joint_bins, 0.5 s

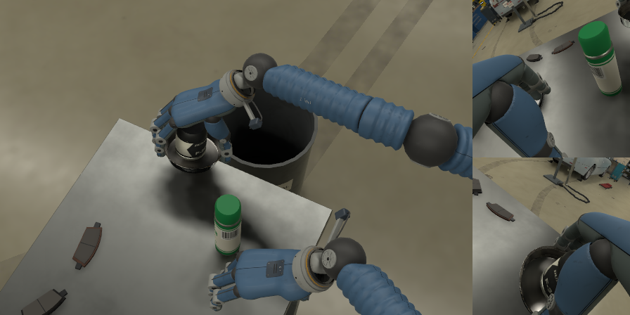R joints 114 -4 -45 48 -102 51 135, 977 -391 1000, 5 16 -99, 100 4 6, 138, tips 34 -11 197, 37 154 198, 7 153 200, -24 144 193. L joints 133 8 53 86 100 55 -107, 765 -18 1065, 0 0 -100, -100 0 0, 154, tips 26 17 196, 37 -167 199, 7 -168 200, -22 -169 194. Torso joints 174. Camera 781 519 2553, 5 -50 -86, -99 -12 2

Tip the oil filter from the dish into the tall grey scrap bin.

124 149 126 135 131 111 134 205 128 128 128 128 128 128 128 128 128 128 128 128 128 128 128 128 128 128 128 255 128 128 128 128 128 128 128 128 128 128 128 128 128
